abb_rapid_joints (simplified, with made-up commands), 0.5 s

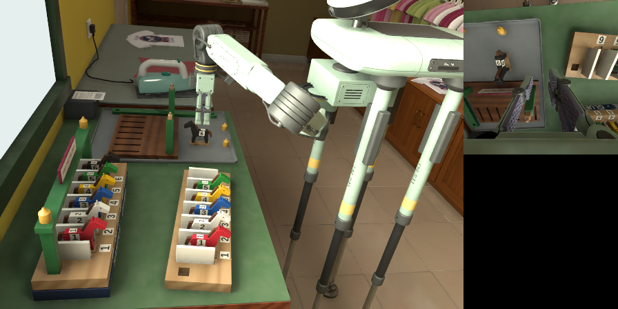R joints -60 114 63 120 56 99 119, 572 -53 1012, 0 0 -100, 13 99 0, 30. Torso joints 603. Base. Camera 756 1028 1524, -23 -83 -50, -97 20 10
MoveAbsJ [-60.1,114.2,63.3,119.9,55.7,98.8,118.9], v10, fine, tool0;
g_MoveTo 29.6;
Set_torso [602.9];
Set_base [0.0,0.0,0.0];

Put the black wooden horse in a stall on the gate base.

MoveAbsJ [-39.6,112.1,69.8,116.6,61.3,96.8,102.7], v300, fine, tool0;
Set_base [-0.1,0.0,0.0];
